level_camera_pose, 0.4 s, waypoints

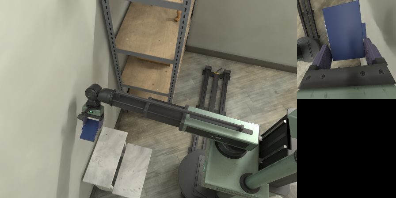R -284 1144 487, -14 84 -52, -97 0 25, 75. Base. Camera 2129, 0 88 48, 100 0 0
R429786372486584448403500525075 B500500500

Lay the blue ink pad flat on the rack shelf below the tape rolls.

R435786375485584449404500528065
